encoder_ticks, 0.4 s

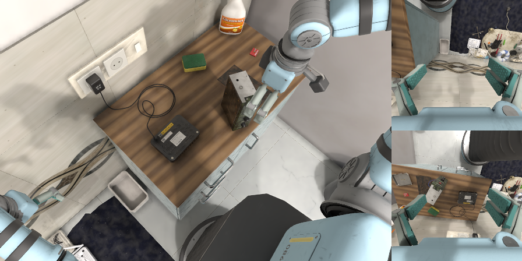R joints -2 143 127 136 -60 25, 281 -317 412, 0 0 -100, 0 100 0, 120. L joints 68 0 46 0 -114 0, 552 212 273, 0 0 -100, 0 100 0, 120. Torso joints 404. Camera 247 53 952, 20 -34 -92, -80 -59 4
2028,3672,3487,3592,1364,2327,120,2827,2048,2570,2048,747,2047,120,404

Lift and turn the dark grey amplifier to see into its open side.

2038,3612,3481,3536,1327,2351,120,2827,2047,2570,2046,747,2048,120,404
